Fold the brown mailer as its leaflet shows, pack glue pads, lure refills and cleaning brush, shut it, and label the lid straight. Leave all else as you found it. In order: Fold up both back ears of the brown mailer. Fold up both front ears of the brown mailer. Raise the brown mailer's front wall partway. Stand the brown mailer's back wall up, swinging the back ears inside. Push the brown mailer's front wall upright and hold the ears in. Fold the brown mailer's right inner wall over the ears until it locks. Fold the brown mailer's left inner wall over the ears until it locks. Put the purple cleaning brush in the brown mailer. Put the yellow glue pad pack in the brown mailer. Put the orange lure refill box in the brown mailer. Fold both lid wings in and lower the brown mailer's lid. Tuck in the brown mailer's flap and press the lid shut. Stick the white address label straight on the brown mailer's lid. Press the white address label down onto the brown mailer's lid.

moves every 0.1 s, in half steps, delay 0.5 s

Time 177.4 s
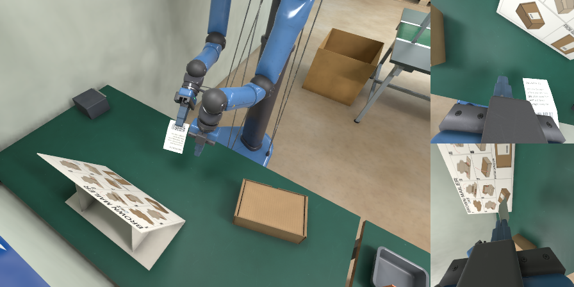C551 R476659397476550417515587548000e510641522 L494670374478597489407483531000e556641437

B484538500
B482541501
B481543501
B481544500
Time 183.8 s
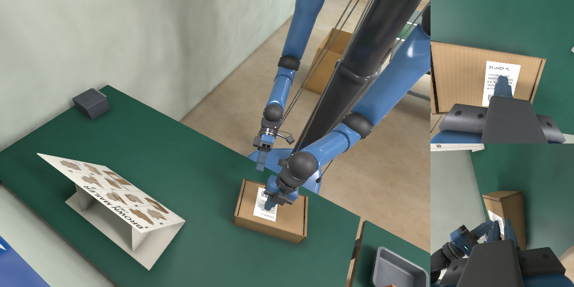C551 R550685371476550417514586548012e596646493 L556691334478597488406483531000e632641388

L503524512
L500502498
L500480500
L506482527
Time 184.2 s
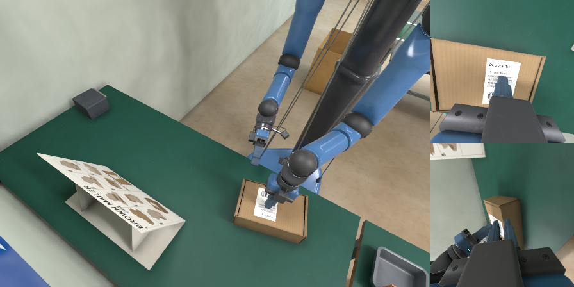C551 R548685373476550417514586548012e596646494 L557689335478597489406483531000e633642390

R500500500 L514496549
L513516539
L505528512
L500522500
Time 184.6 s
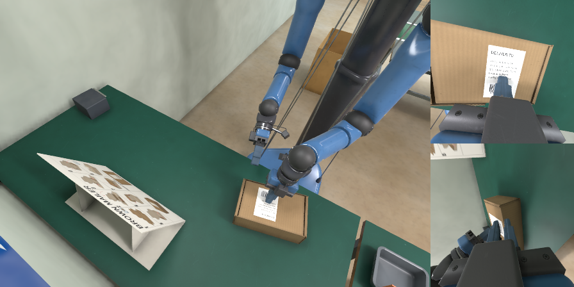C551 R548684373476550417514587548012e596646494 L558691340478597488406483531000e636643392

hold
hold
hold
hold
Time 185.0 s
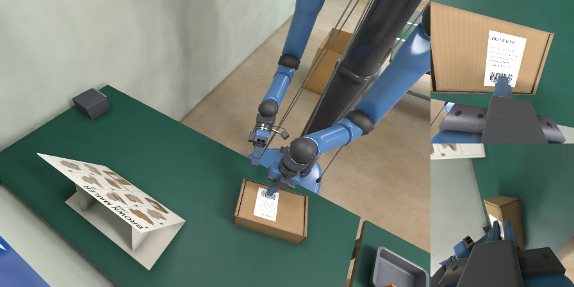C551 R548685373476550417514586548012e596646494 L560691347478597489406483531000e640644396

hold
hold
R498502498
R496502498
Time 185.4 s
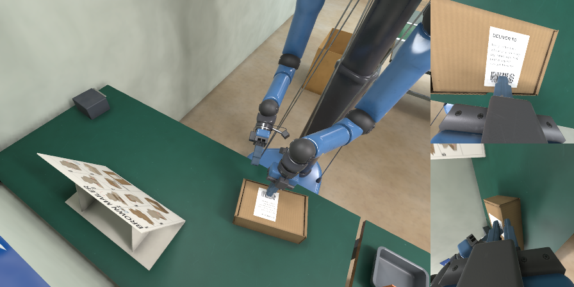C551 R548685373476550417514586548012e596646494 L560692347478597489407483531000e640644396

hold
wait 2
R484490505500500500540 L498478498
R469480512500500500540 L504450498498500500540
R465476517500500500540 L532442502494498500540
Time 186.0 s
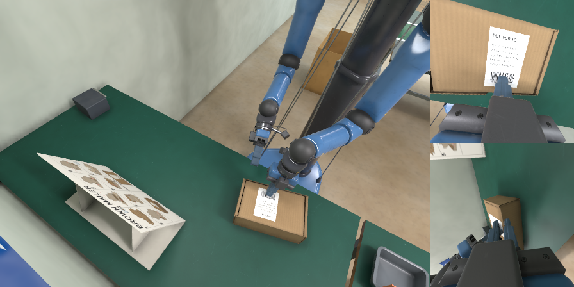C551 R548685373476550417514587548012e596646494 L560692347478597489407483531000e640644396

R469476518500500500540 L567452509488498499540
R469474518500500500531 L583458515486498499540
R469474518 L585460515486498499540
R467476515 L581460512484498499540
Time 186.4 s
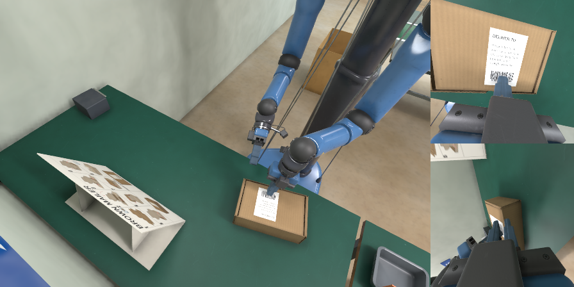C551 R546683374476550417514586548012e596646494 L560688347478597489406483531000e639644396

R467480513 L579462510484498497532
R479486508 L579462510486498497500
L575464512486498499500
R500500500 L548478508
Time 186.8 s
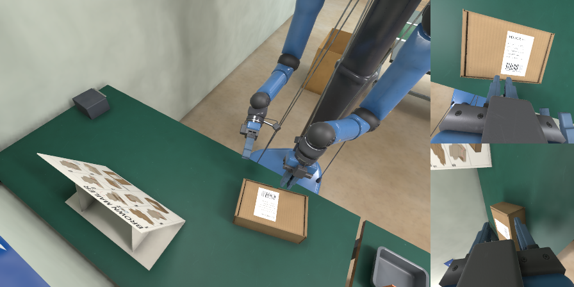C551 R537677378476550417514586548052e595646494 L576677350479595479406486531028e652646404

L518492503
L502500500500500498500
hold
hold
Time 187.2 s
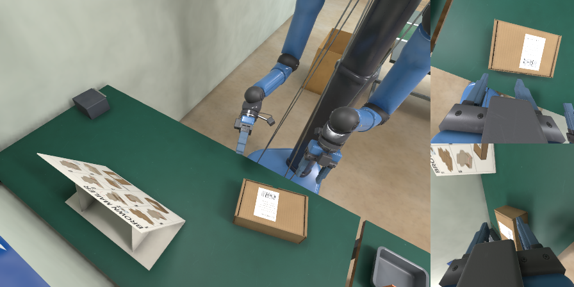C551 R533674380476550417514586548060e594646493 L591669352480593469405490531060e662646411

hold
hold
hold
hold
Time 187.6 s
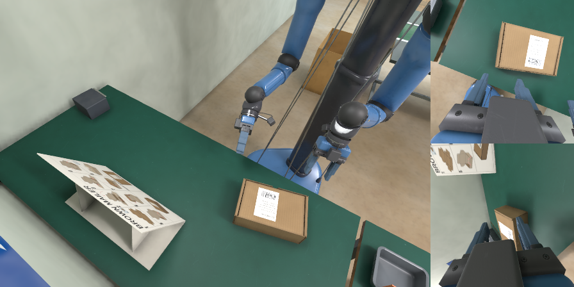C551 R533674380476550417514586548060e594646493 L596667353481592467405491531060e667645414

hold
hold
hold
hold
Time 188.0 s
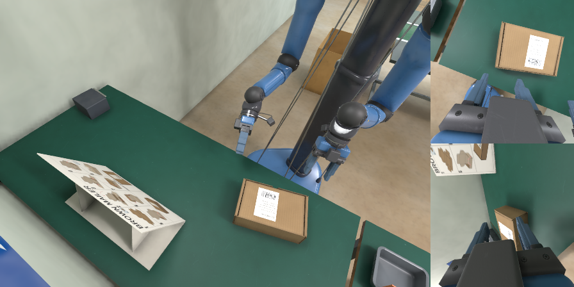C551 R533674380476550417514586548060e594646493 L596667353481592467405492531060e667645414

hold
hold
hold
hold
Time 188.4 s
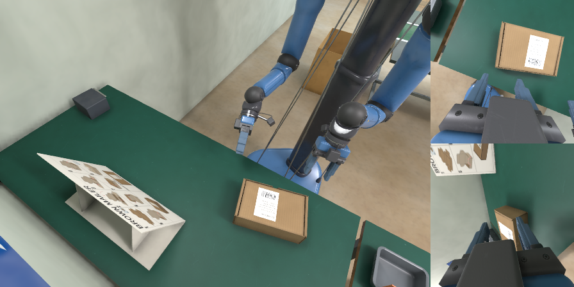C551 R533674380476550417514586548060e594646493 L596667353481592467405492531060e667645414

hold
hold
hold
hold
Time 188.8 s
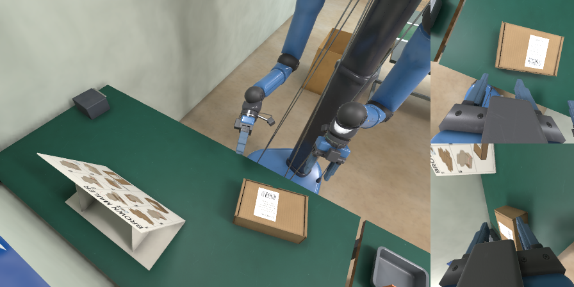C551 R533674380476550417514586548060e594646493 L596667353481592467405492531060e667645414

done
